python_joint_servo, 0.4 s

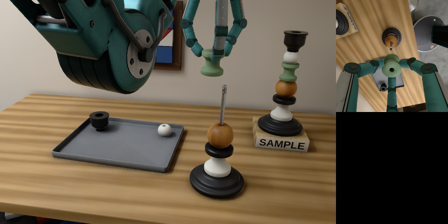R joints 10 31 113 -19 -106 -162, 519 -113 1134, 1 0 -100, -77 64 0, 37, tips 0 -27 152, 23 13 152, -23 13 152. Torso joints 817. Base. Camera -19 -210 1249, 87 30 -40, 33 -95 1
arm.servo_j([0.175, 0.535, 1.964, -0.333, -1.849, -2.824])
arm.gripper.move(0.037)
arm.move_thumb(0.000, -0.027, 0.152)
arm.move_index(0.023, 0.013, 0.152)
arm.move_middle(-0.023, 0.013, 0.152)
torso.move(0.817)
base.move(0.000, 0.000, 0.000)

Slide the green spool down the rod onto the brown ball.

arm.servo_j([0.237, 0.520, 1.940, -0.294, -1.802, -2.852])
arm.gripper.move(0.022)
arm.move_thumb(0.000, -0.018, 0.148)
arm.move_index(0.010, 0.006, 0.147)
arm.move_middle(-0.010, 0.006, 0.147)
